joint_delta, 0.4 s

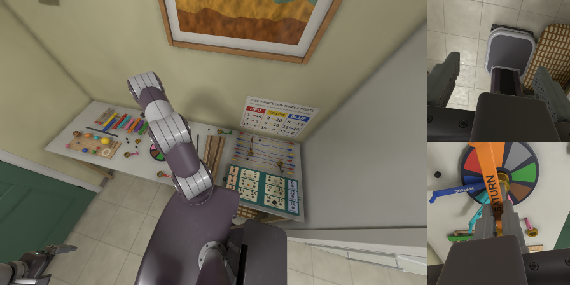R joints 44 37 29 83 14 27 117, 399 -480 207, 14 2 -99, -13 99 0, 13. L joints -5 20 19 107 0 35 4, 423 159 312, 0 0 -100, 0 -100 0, 94. Torso joints 841. Base. Head -75 58. Camera -40 -69 923, 14 -51 -85, -97 -26 0

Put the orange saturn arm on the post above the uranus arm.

R500545515475519464478488 L500499500501500499500500 B500500500
